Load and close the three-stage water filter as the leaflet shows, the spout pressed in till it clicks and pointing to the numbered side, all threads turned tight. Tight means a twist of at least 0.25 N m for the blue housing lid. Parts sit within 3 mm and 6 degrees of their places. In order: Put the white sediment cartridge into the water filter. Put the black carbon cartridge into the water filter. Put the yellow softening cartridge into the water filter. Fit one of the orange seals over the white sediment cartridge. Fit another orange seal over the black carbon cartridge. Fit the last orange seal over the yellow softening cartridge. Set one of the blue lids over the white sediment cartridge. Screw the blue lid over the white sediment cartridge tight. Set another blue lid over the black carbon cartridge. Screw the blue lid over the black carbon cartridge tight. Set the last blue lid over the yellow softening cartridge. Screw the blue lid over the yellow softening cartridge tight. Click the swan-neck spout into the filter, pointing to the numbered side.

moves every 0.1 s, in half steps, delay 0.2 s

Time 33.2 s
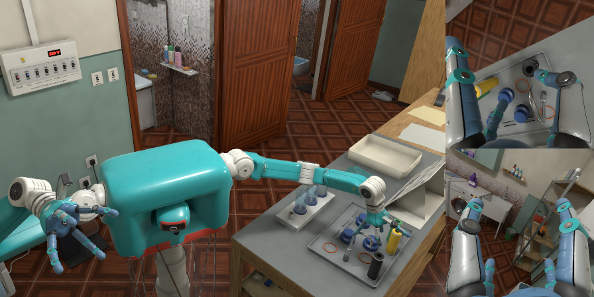C531 R426635388577507437439533428126t500427623i572500623m500572623r428500623e334683418 L647740493532594486456502410060t500537623i594500611m500464623r408500612e587713556

L499534496498502501500
hold
hold
hold
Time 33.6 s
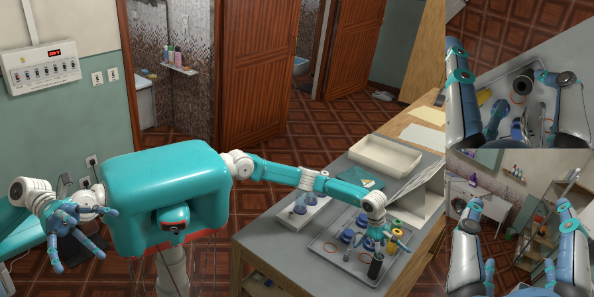C531 R426635388577507437439533428126t500427623i572500623m500572623r428500623e334683418 L648752487530594484452500413060t500537623i594500611m500464623r408500612e587717551

hold
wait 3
L502514506t500495500m500504500
L502532508
L500538506m500504500
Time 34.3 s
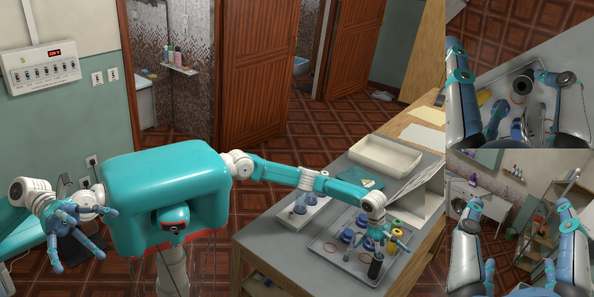C531 R426635388577507437439533428126t500427623i572500623m500572623r428500623e334683418 L648752487530594483452500413060t500537623i594500611m500464623r408500612e587717551

L501532504t500496500m500504500
L501518502t500496500m500504500e495512497
Lt500496500m500504500e497508497
Lt500496500m500504500
